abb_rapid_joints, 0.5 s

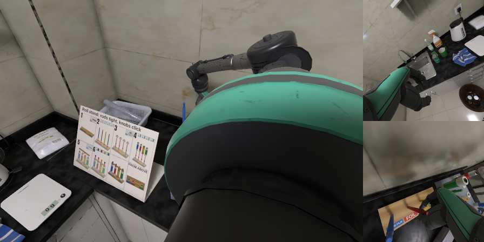R joints 3 95 -33 66 91 -73 122, 266 -719 1021, 28 18 -94, -77 -54 -33, 2, tips 13 35 123, 19 57 125, 6 45 62, -10 43 56, -22 42 51. L joints 39 88 -20 135 72 -83 53, 386 300 1253, -1 0 -100, -99 -14 1, 30, tips 15 -24 125, 24 -69 126, 6 -69 126, -10 -41 66, -21 -39 59. Torso joints 435. Base. Head -63 38. Camera 40 -78 1507, 35 -70 -62, -89 -45 0
T_ROB_R: MoveAbsJ [2.6,94.9,-32.7,66.3,91.3,-73.0,122.0], vmax, fine, tool0;
T_ROB_R: g_MoveTo 1.5;
T_ROB_R: Set_thumb [12.7,34.6,123.4];
T_ROB_R: Set_index [18.9,57.3,124.8];
T_ROB_R: Set_middle [6.3,45.0,62.4];
T_ROB_R: Set_ring [-10.3,43.0,55.8];
T_ROB_R: Set_little [-21.9,41.7,51.2];
T_ROB_L: MoveAbsJ [38.8,87.6,-20.1,134.6,72.2,-82.8,53.3], vmax, fine, tool0;
T_ROB_L: g_MoveTo 30.3;
T_ROB_L: Set_thumb [14.7,-24.1,124.6];
T_ROB_L: Set_index [24.2,-69.4,125.9];
T_ROB_L: Set_middle [6.0,-69.3,125.6];
T_ROB_L: Set_ring [-10.3,-40.5,66.4];
T_ROB_L: Set_little [-21.2,-39.3,59.3];
Set_torso [435.3];
Set_base [0.0,0.0,0.0];
Set_head [-63.1,38.2];

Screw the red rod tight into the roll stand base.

T_ROB_R: MoveAbsJ [2.7,95.6,-33.2,66.5,92.5,-72.9,121.8], vmax, fine, tool0;
T_ROB_R: g_MoveTo 5.9;
T_ROB_R: Set_thumb [11.8,31.3,123.2];
T_ROB_R: Set_index [18.7,60.4,124.9];
T_ROB_R: Set_middle [6.3,45.0,62.3];
T_ROB_R: Set_ring [-10.6,42.9,55.8];
T_ROB_R: Set_little [-21.1,40.9,51.9];
T_ROB_L: MoveAbsJ [38.7,88.1,-20.1,134.6,72.5,-82.4,53.3], vmax, fine, tool0;
T_ROB_L: g_MoveTo 29.8;
T_ROB_L: Set_thumb [14.8,-23.8,124.5];
T_ROB_L: Set_index [24.2,-68.7,125.9];
T_ROB_L: Set_ring [-10.3,-40.6,66.5];
T_ROB_L: Set_little [-21.6,-39.3,58.6];
Set_base [0.1,0.0,0.0];
